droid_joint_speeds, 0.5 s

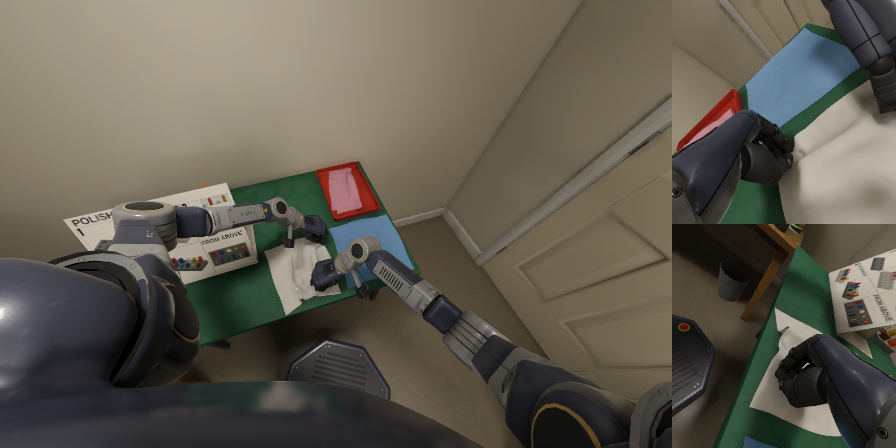R joints 6 28 -66 66 61 -64 -71, 335 98 14, 0 0 -100, -37 93 0, 0, tips 15 51 118, 21 57 124, 4 60 123, -13 60 121, -28 62 109. L joints 46 62 -118 63 -61 30 109, 498 173 16, 0 -1 -100, -43 90 -1, 0, tips 17 -45 121, 21 -59 125, 4 -55 124, -12 -53 122, -27 -54 109. Torso joints 686. Base. Head 12 56. Camera 103 17 755, 55 12 -83, 21 -98 0

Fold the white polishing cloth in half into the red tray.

[0.00, 0.00, 0.00, 0.00, 0.00, 0.00, 0.00, 0.70, -0.005, -0.050, 0.017, 0.000, 0.034, 0.009, 0.000, 0.015, 0.006, 0.000, 0.011, 0.000, 0.000, 0.011, 0.000, 0.00, 0.00, 0.00, 0.00, 0.00, 0.00, 0.00, 1.00, 0.000, 0.000, 0.000, 0.000, 0.000, 0.000, 0.000, 0.000, 0.000, 0.000, 0.000, 0.000, 0.000, 0.000, 0.000, 0.000, 0.000, 0.000, 0.000, 0.00, 0.00]
